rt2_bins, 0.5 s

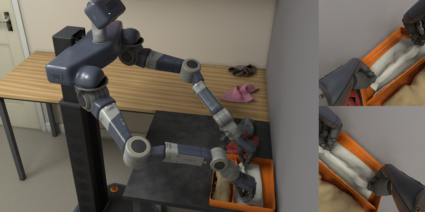R 702 -212 44, 1 6 -100, 98 22 2, 0, tips 14 41 125, 18 49 125, 4 52 127, -13 47 122, -27 49 109. L 688 -24 45, 2 -5 -100, -100 6 -3, 0, tips 14 -46 124, 21 -50 126, 5 -48 126, -12 -47 122, -28 -49 109. Base. Camera 689 -1295 1129, -25 81 -54, 96 29 -1

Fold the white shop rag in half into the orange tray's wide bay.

0 134 127 135 128 123 128 255 128 128 128 128 128 128 128 128 128 128 128 128 128 128 128 134 129 134 128 123 128 255 128 128 128 128 128 128 128 128 128 128 128 128 128 128 128 128 128 128
